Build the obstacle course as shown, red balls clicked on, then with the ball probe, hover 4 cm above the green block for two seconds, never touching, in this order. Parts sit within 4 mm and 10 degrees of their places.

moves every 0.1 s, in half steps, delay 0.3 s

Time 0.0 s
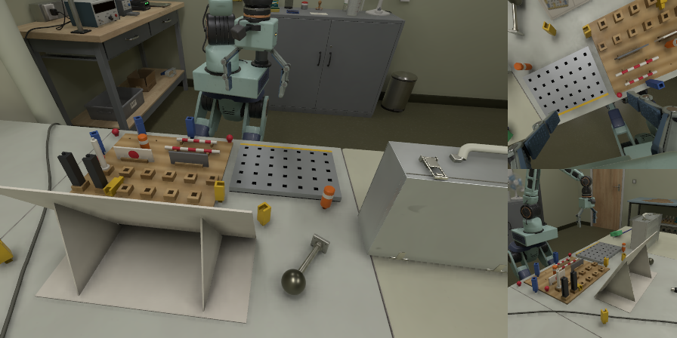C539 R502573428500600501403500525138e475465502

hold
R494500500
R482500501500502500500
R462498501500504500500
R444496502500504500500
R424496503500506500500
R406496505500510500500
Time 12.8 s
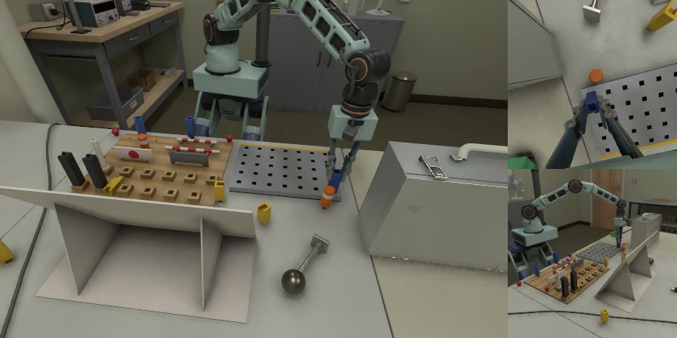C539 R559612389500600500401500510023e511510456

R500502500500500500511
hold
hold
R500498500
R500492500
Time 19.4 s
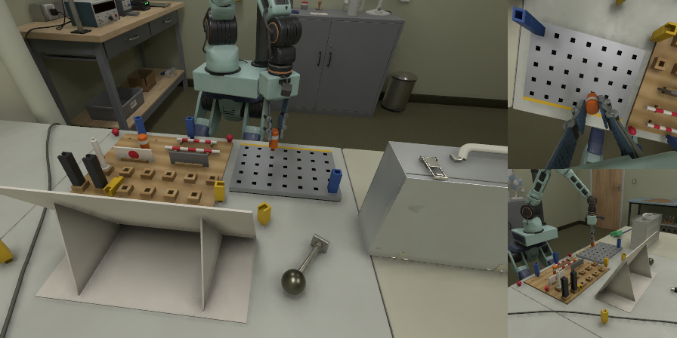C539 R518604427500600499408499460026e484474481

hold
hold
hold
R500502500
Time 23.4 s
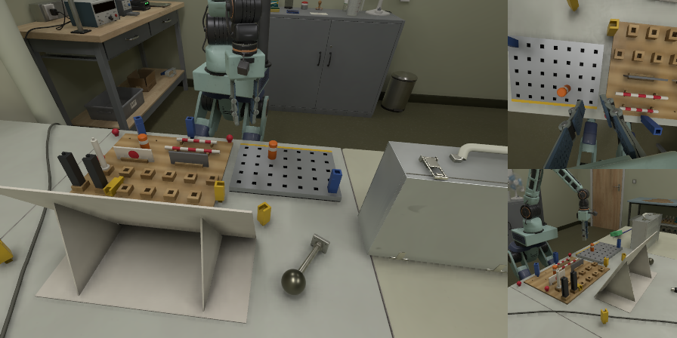C539 R492592428501600499403500476037e473467495

R392500504500522502500
R390500504500522502500
R390502504500522502500
R390504506500522502500
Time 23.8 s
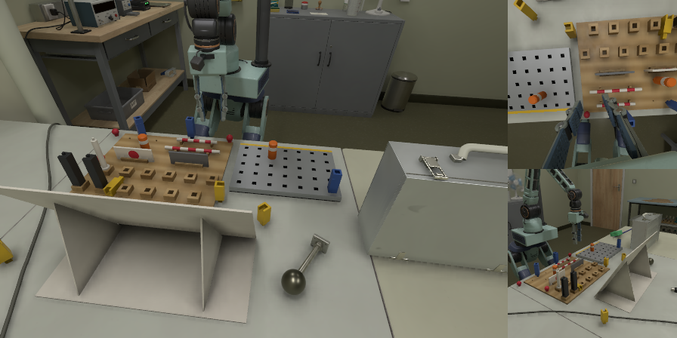C539 R469591429501600500400501492047e468466498

R390506504500520502500
R392508504500518500500
R398512503500516500500
R408516504500514502500
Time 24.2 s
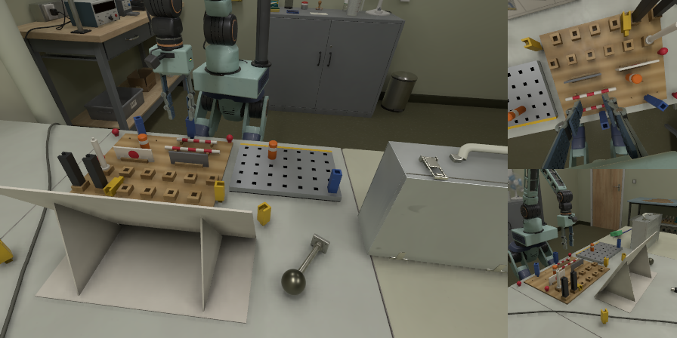C539 R448591430501600500400501507047e463466497

R426522503500510502500
R444528502500508502500
R464530501
R482526499498502502500
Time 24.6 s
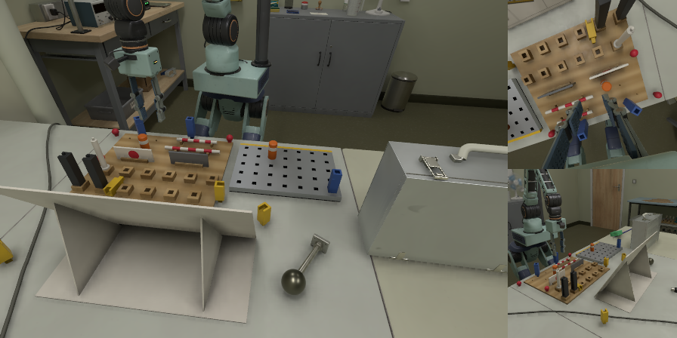C539 R425593431501600500402501520047e456469492

R494520500
R500512500
R502506500
hold
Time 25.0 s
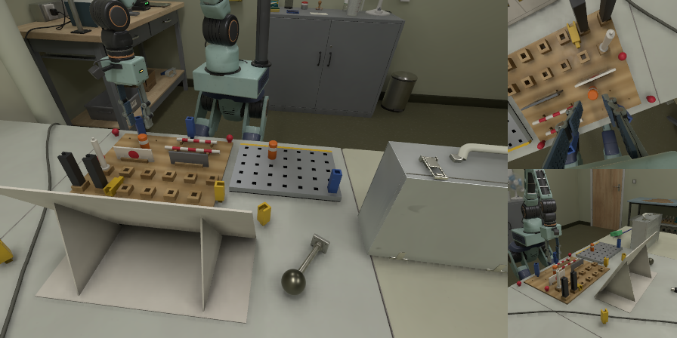C539 R414600431501600500403501525047e451472487

hold
R498508498500502500495
R498516496
R498526494
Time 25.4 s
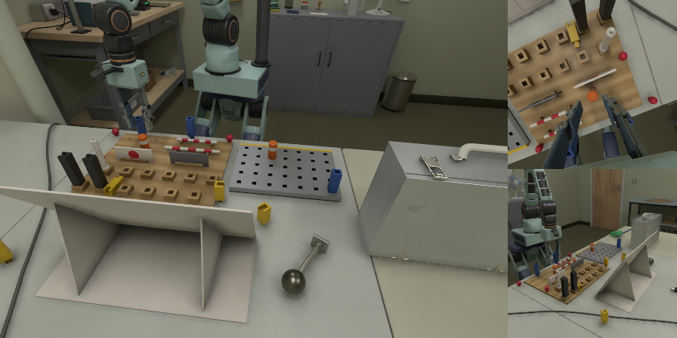C539 R414601431500600500403500525047e451472486

R498530494
R498536498
R500536500
R502534500
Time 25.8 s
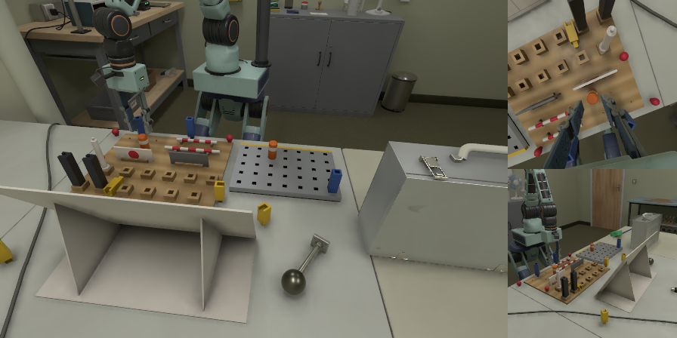C539 R414605430500600500403500526042e450474484

R500526500
R500520500
R500512500
hold
